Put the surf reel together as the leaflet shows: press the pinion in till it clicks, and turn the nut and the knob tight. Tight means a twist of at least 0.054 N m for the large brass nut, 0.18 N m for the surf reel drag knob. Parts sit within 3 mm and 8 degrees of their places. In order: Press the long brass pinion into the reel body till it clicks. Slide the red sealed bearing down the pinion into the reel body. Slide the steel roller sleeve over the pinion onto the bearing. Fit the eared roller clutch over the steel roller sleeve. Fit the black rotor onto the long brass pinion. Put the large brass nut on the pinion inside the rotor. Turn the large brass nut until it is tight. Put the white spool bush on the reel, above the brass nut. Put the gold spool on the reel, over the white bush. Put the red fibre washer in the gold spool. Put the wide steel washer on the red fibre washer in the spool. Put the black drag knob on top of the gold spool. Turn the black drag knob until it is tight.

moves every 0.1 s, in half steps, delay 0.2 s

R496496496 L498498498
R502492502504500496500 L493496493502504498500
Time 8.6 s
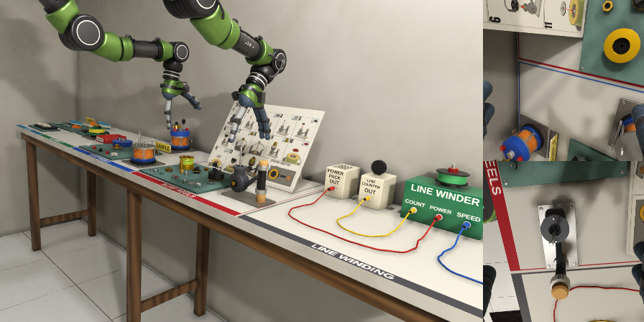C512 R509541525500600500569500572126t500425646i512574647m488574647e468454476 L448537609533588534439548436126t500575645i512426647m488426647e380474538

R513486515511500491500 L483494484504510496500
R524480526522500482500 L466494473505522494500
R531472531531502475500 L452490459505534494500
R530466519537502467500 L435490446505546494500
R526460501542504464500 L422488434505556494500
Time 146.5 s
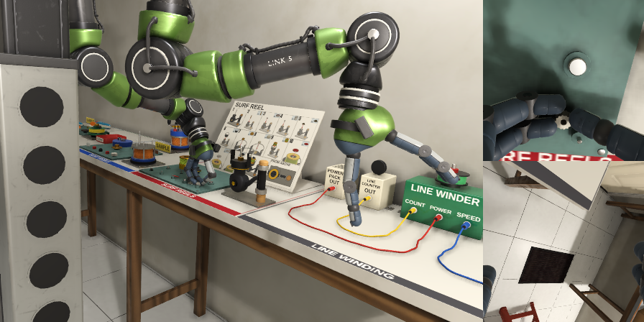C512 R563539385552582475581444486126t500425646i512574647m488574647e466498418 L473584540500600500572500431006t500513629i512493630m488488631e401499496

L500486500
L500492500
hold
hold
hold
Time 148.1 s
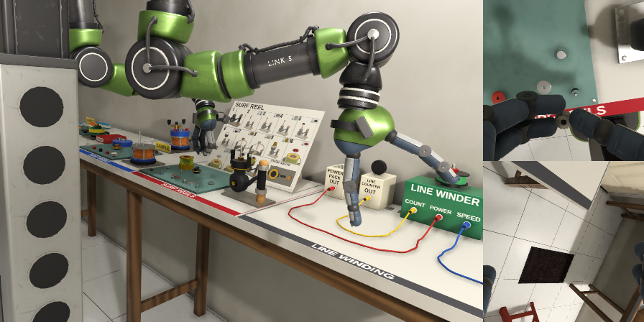C512 R563539385552582475581444486126t500425646i512574647m488574647e466498418 L475560539497600506548506412006t500513629i512493630m488488631e402499496

L513484489532574505500t500498500m500504498
L513484489532574501500
L511486489528574497500
L511486491525576494500
L511486491521576494500
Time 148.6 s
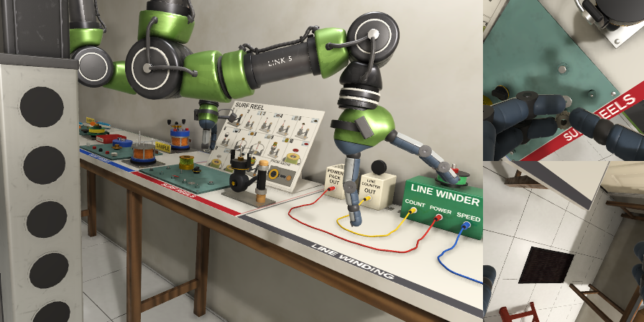C512 R563539385552582475581444486126t500425646i512574647m488574647e466498418 L479555537504595530488531405006t500513629i512493630m488488631e403499495

L513484493517578494500
L513484493513578491500
L513484493509580493500
L513484493507580493500
L513484493505582494500
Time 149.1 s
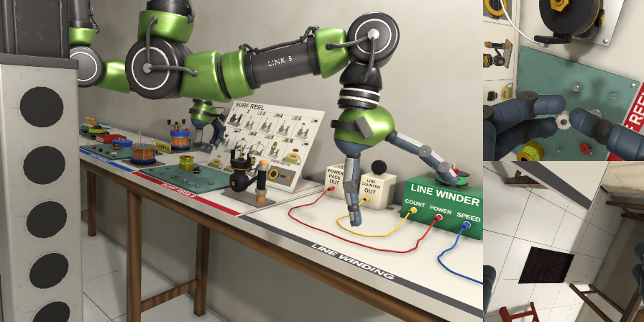C512 R563539385552582475581444486126t500425646i512574647m488574647e466498418 L483552535529590533442544432006t500513630i512493630m488488631e399499492

L513484493502582496500
L515484495502582496500
L515482495500580496500
L517482496500580498500
L517482496500580502500
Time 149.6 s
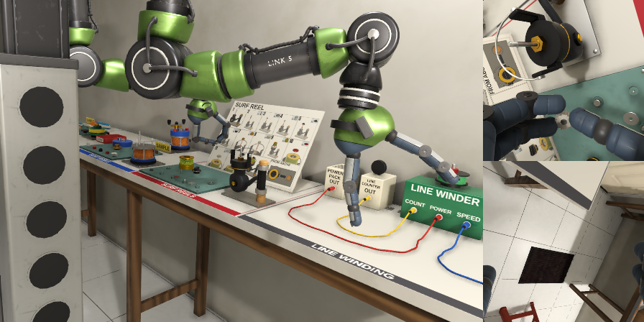C512 R563539385552582475581444486126t500425646i512574647m488574647e466498418 L486549534547588512415548479006t500513630i512493630m488488631e398499492

L517484496501580506500
L517484496503580510500
L519482494505580513500
L519482494509580515500
L519482492512578517500
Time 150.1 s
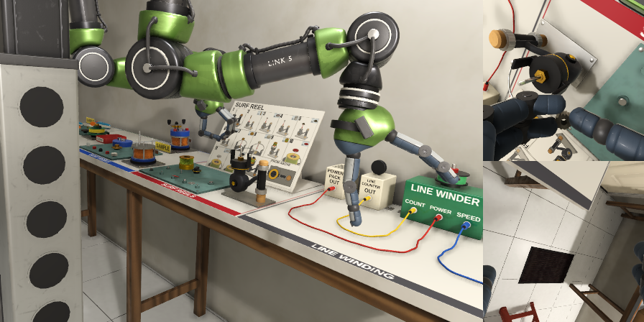C512 R563539385552582475581444486126t500425646i512574647m488574647e466498418 L490545533542589484417545531006t500513630i512493630m488488631e404498495

L519484492516578520500
L519482492522576520500
L517484492526574519500
L517484490529574517500
L517484490529574513500
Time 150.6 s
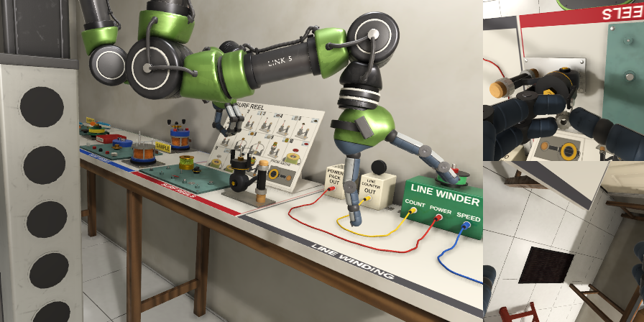C512 R563539385552582475581444486126t500425646i512574647m488574647e466498418 L494542531517596477444529578006t500513630i512493630m488488631e415497499

L515484489527574509500
L515482489526576504500
L515484491520578502500
L515482491514578499500
L515484491508578497500
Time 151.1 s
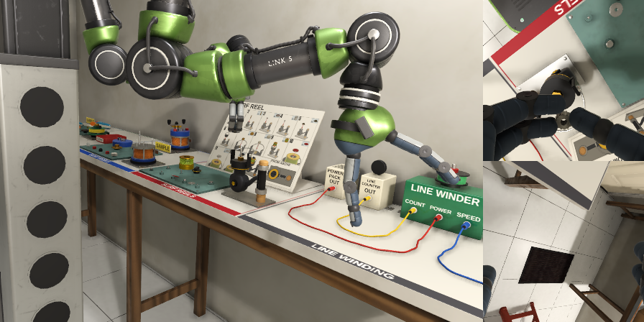C512 R563539385552582475581444486126t500425646i512574647m488574647e466498418 L498539529500600493495507600006t500513630i512493630m488488631e417497496

L513486491504576496500
L513494493502568498500
L511504495500558498500
L506524497500544500500
L504542496500530498500
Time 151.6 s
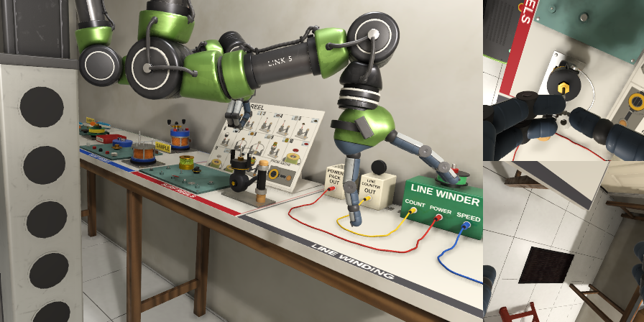C512 R563539385552582475581444486126t500425646i512574647m488574647e466498418 L502536528498600499549502587006t500513630i512493630m488488631e412498495

L500548498500518500500
L498544498
L498528500
hold
hold
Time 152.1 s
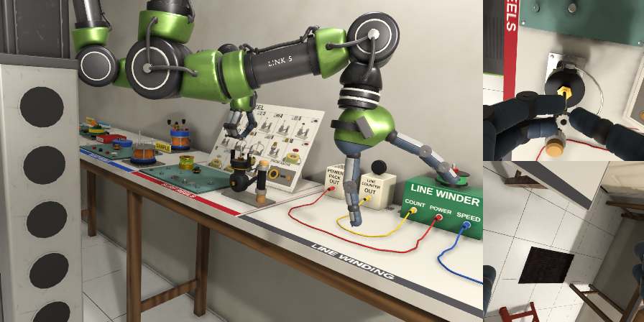C512 R563539385552582475581444486126t500425646i512574647m488574647e466498418 L503545527498600499564502576006t500513630i512493630m488488631e409498494

hold
L496500500502500502500
L496502500501500506500
L496502500503500510500
L498502500503500510500
L500504500503500508500
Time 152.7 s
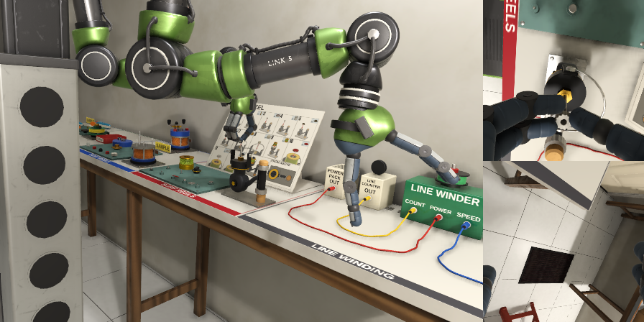C512 R563539385552582475581444486126t500425646i512574647m488574647e466498418 L503546527496600500564503577006t500513630i512493630m488488631e409498494

L498508500501500506500
L496510500
L496508500
L498506500
hold
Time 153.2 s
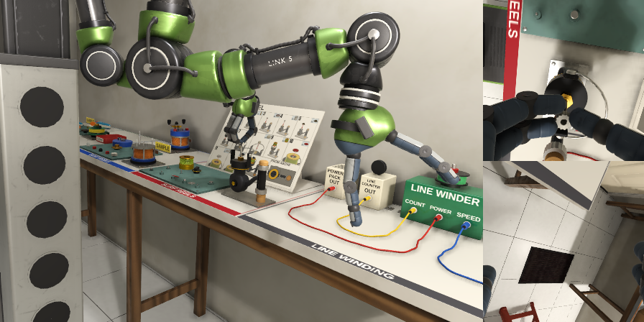C512 R563539385552582475581444486126t500425646i512574647m488574647e466498418 L503548527490600501564505577006t500513630i512493630m488488631e412498495

hold
hold
L496508500506498497500
L496520500513500493500
L494530497517500492500
L496530498517500490500
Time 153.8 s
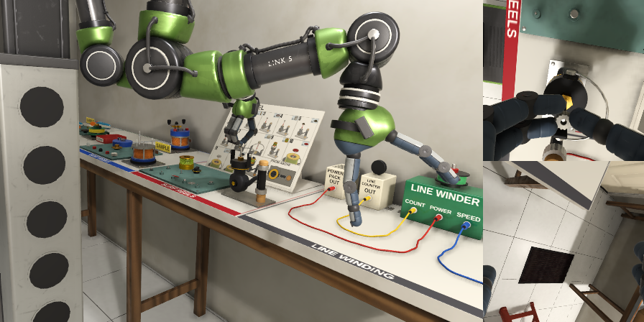C512 R563539385552582475581444486126t500425646i512574647m488574647e466498418 L503548527490600501564505577006t500513630i512493630m488488631e412498495

L496526498515500491500
L496522500511500493500t500497498i500501499m500503499
L498516500506502497500
L498512500
hold
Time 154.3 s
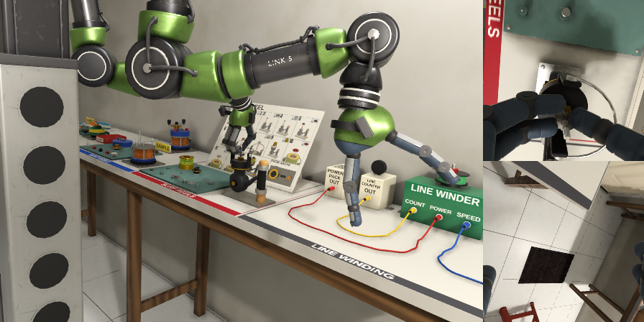C512 R563539385552582475581444486126t500425646i512574647m488574647e466498418 L503555527497599513564492577005t500513630i512493630m488488631e408498493

L496504500
hold
Li500500501
hold
Lt500499500
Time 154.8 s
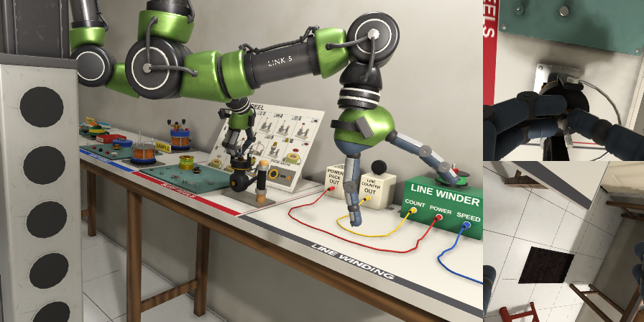C512 R563539385552582475581444486126t500425646i512574647m488574647e466498418 L503556527497599514564491576003t500512628i512494629m488489631e407498493

Lt500500501i500498500m500501499
L498500500t500502501i500495500m500499499
Lt500504502i500493501m500497500
L498498500
L498488500t500503501i500496500m500498500
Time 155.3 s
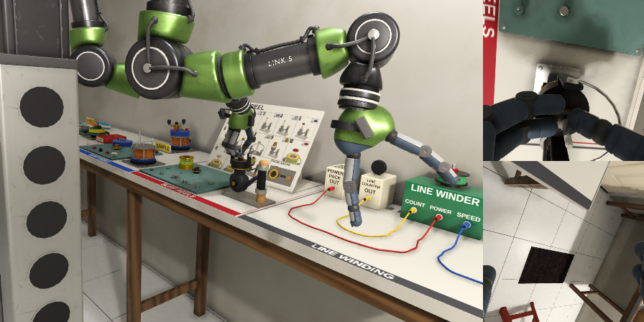C512 R563539385552582475581444486126t500425646i512574647m488574647e466498418 L503556527498599514564491576004t500512628i512492630m488488631e407498493

L498474500i500498500
L496458500
L496448498
L496444498
L498450500
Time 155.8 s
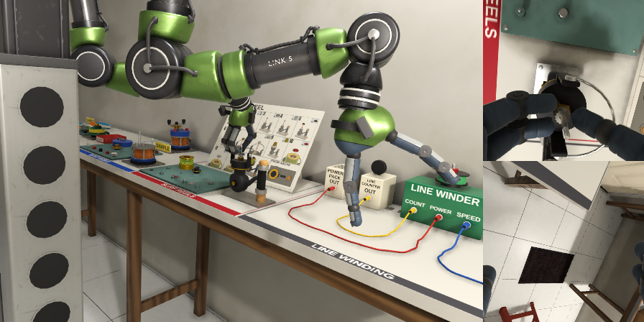C512 R563539385552582475581444486126t500425646i512574647m488574647e466498418 L503553527497599514564491576013t500516630i512486631m488486631e407498493

L498466500
hold
L498494500
L498498500
hold
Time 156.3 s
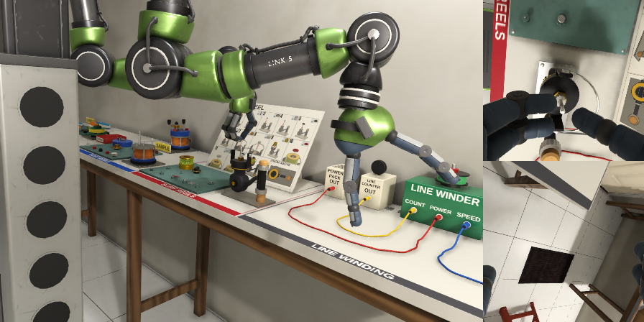C512 R563539385552582475581444486126t500425646i512574647m488574647e466498418 L502544527497599514564491576013t500516630i512486631m488486631e407498493

L498498500t500504500i500496500m500496500
L496488504t500512500i500487500m500487500
L489480511t500520504i500480504m500480504
L477486526498496500500t500521513i500479513m500479513
L466502543498494500500t500514512i500485512
L451520566496490500500t500510509i500491508m500492508
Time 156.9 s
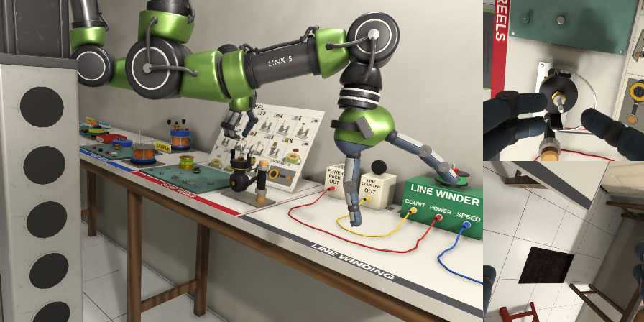C512 R563539385552582475581444486126t500425646i512574647m488574647e466498418 L502542528497599514564491576035t500527631i512475632m488475632e407498493

L440532581496488498500i500495504m500495504
L431538594494486497500m500497502
L424542599494484497500i500499501
L422542603494484497500
L422542603496484498500
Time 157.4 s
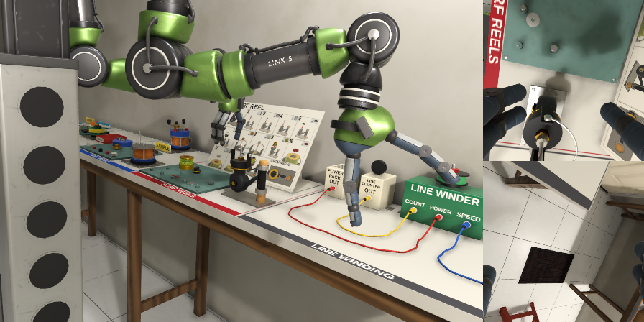C512 R563539385552582475581444486126t500425646i512574647m488574647e466498418 L492546542497599511559493581070t500544644i512457645m488457645e402499493

L424542601496484498500
L424542601496482498500
L424542601496482498500
L424542603496484498500
L424542601496484498500
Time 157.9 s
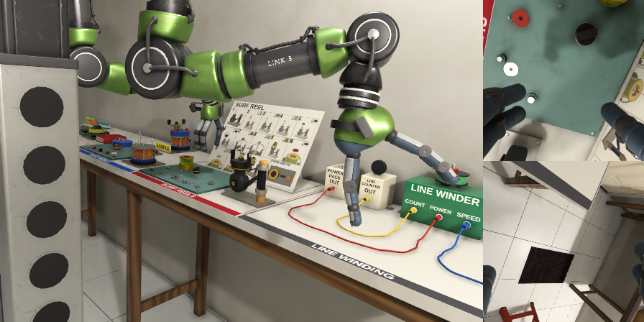C512 R563539385552582475581444486126t500425646i512574647m488574647e466498418 L476556565498600506548496588070t500544644i512457645m488457645e400499494

L426540599496484498500
L431538588496486498500
L442530577496488498500
L454524558498490500500
L468516541
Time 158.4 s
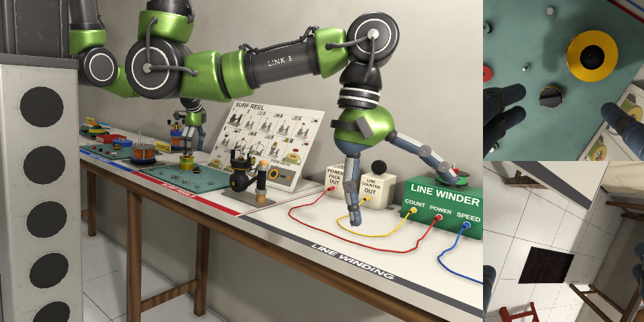C512 R563539385552582475581444486126t500425646i512574647m488574647e466498418 L462564585499600502538499593070t500544644i512457645m488457645e403498500

L482508522500496500500
hold
hold
hold
L500510498
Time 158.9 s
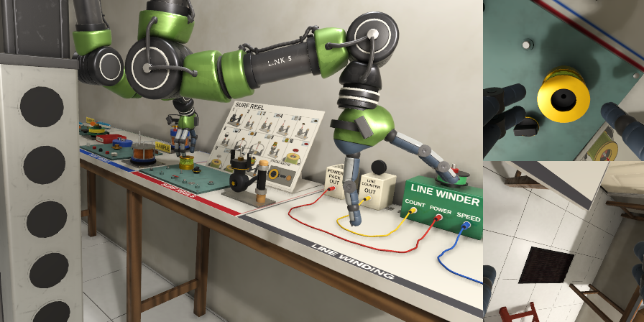C512 R563539385552582475581444486126t500425646i512574647m488574647e466498418 L454569595500600500532500595070t500544644i512457645m488457645e405497505

L500522498
L500530498
L498528498
L498526500
L498522498
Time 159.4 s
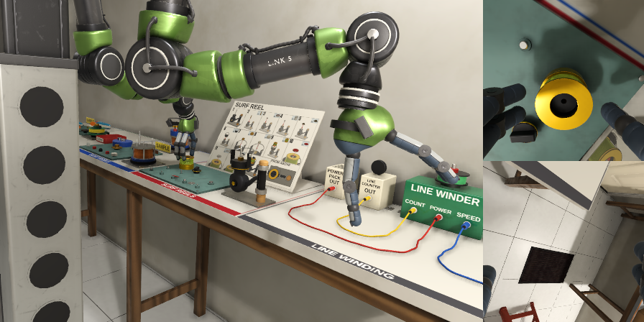C512 R563539385552582475581444486126t500425646i512574647m488574647e466498418 L454573595500600500532500595070t500544644i512457645m488457645e405497506

L500514500
hold
hold
hold
Lt500496495i500504494m500504494
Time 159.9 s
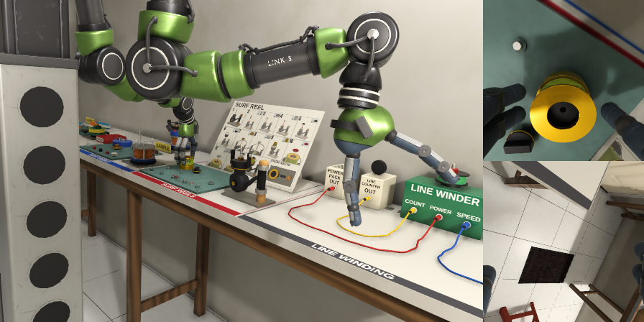C512 R563539385552582475581444486126t500425646i512574647m488574647e466498418 L454576595500600500532500595070t500544644i512457645m488457645e406497507

Lt500495493i500505493m500505493
Lt500495493i500504493m500505493
Lt500495493i500504493m500504493
Lt500495493i500505493m500505493
Lt500495493i500505494m500505494
Lt500495495i500505496m500505496
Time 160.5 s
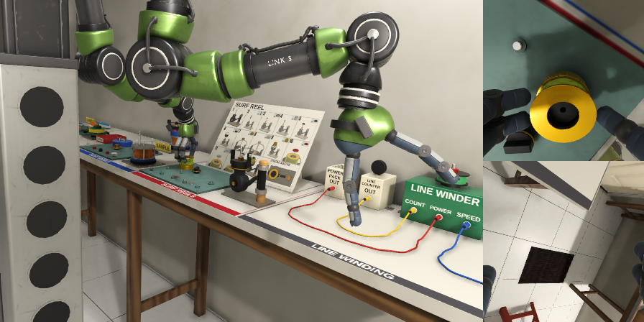C512 R563539385552582475581444486126t500425646i512574647m488574647e466498418 L454576595500600500532500595055t500537635i512465636m488465635e406497507

Lt500499501i500500501m500501501
L498498498t500496501i500502501m500502501
Lt500492500i500505500m500505500
Lt500492498i500506499
L498494500i500506498m500506498
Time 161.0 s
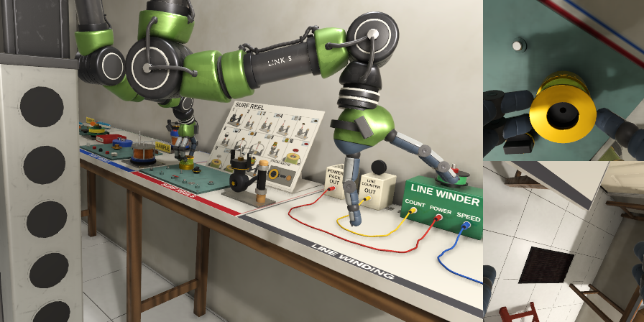C512 R563539385552582475581444486126t500425646i512574647m488574647e466498418 L454577595500600500532500595050t500534632i512467633m488467633e406497507

L498490500
L498484500
L498482498
L498480498
L500482498
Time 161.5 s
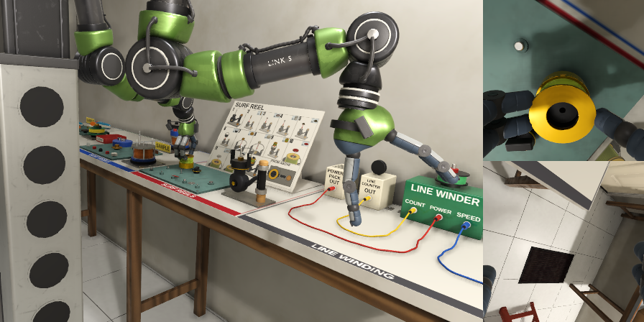C512 R563539385552582475581444486126t500425646i512574647m488574647e466498418 L454575595500600500532500595049t500534632i512467633m488467632e406497507

hold
L500494500
hold
L498498500
hold
L500496496
L507490487
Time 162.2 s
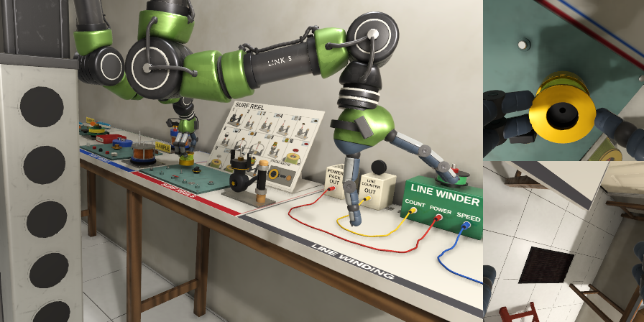C512 R563539385552582475581444486126t500425646i512574647m488574647e466498418 L454573595500600500532500595049t500534632i512467633m488467632e405497506

L519482472
L533470453
L542460438
L556450421500502500500
L563444412
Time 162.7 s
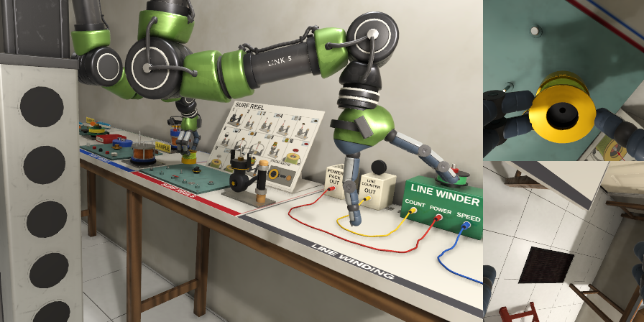C512 R563539385552582475581444486126t500425646i512574647m488574647e466498418 L458569590500600500532500595049t500534632i512467633m488467632e405498503

L567440406
L568438404
L570438404
L570438402
L570440402
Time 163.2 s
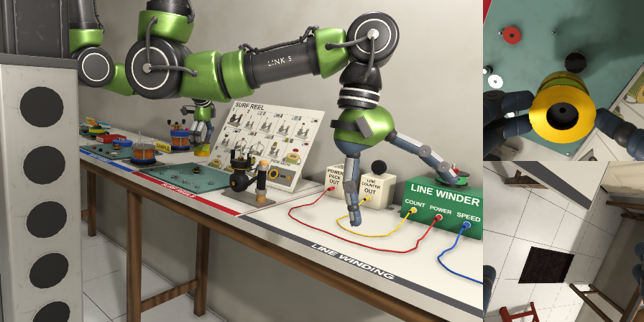C512 R563539385552582475581444486126t500425646i512574647m488574647e466498418 L472557571500600501533499594049t500534632i512467633m488467632e402499496

L570440402498502500500
L570438404
L568438404
L567438406
L565442406
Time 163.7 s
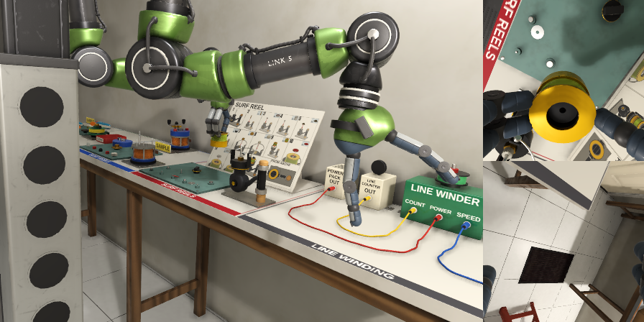C512 R563539385552582475581444486126t500425646i512574647m488574647e466498418 L486545552500600501534500594049t500534632i512467633m488467632e404499495

L560448415
L553458425
L542478444498502502500
L528500459
L514520475
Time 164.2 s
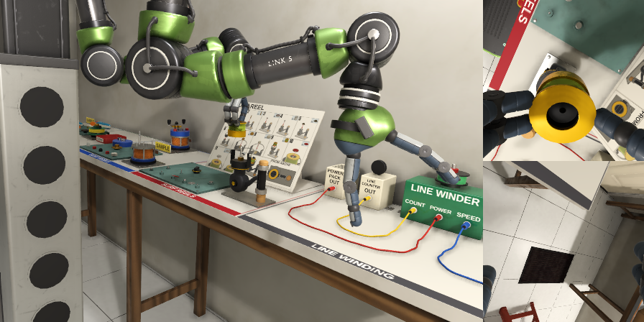C512 R563539385552582475581444486126t500425646i512574647m488574647e466498418 L501533531500600500534500594049t500534632i512467633m488467632e412497495

L505530488
L500524496
hold
hold
L496498500
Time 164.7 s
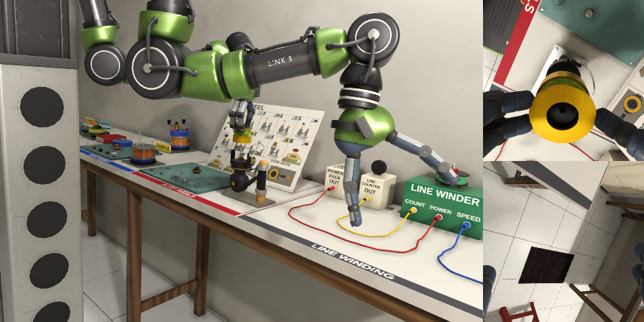C512 R563539385552582475581444486126t500425646i512574647m488574647e466498418 L504537527499600500535501594049t500534632i512467633m488467632e415497495

hold
L496500500
L496510500500500498500
L496520500500500496500
L496526500
L498524500
L498520500
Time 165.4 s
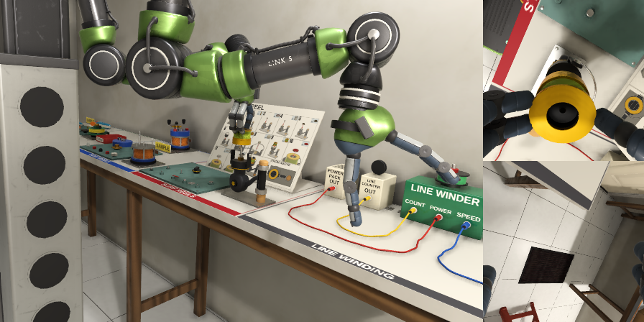C512 R563539385552582475581444486126t500425646i512574647m488574647e466498418 L504538526499600500535501594049t500534632i512467633m488467632e414497495

L498514500
L498508500
hold
hold
hold
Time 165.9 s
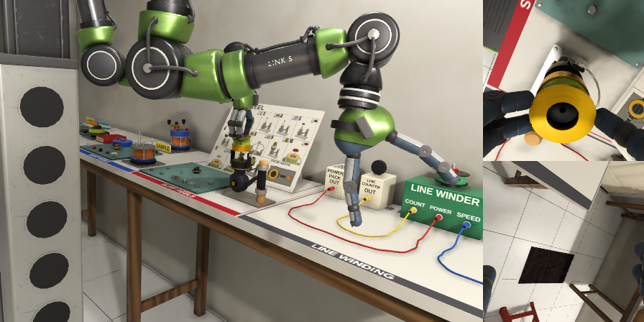C512 R563539385552582475581444486126t500425646i512574647m488574647e466498418 L504543527500600500535500594049t500534632i512467633m488467632e413497494

L498510498
L498524498
L496532500
L496528500
L496522500
L498514500
